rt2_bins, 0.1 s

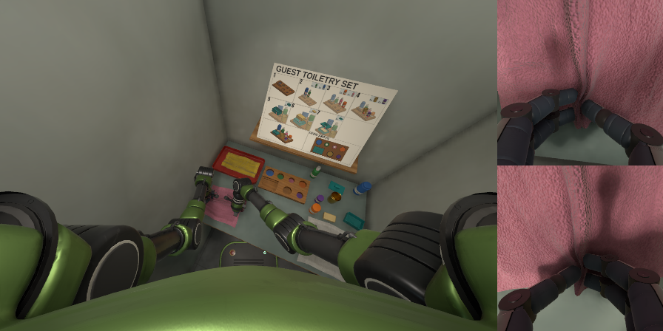R 364 57 817, 3 -1 -100, 92 -38 3, 0, tips 0 -8 142, 12 11 145, -12 9 144. L 431 244 817, 5 -2 -100, -92 38 -6, 2, tips 0 9 142, 12 -11 145, -12 -10 144. Base. Head 0 60. Camera 100 1 1810, 50 0 -87, 0 -100 0

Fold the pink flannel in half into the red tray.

0 128 128 131 127 126 128 255 128 128 128 128 128 128 128 128 128 128 128 131 127 126 128 255 128 128 128 128 128 128 128 128 128 128 128 128 128 128
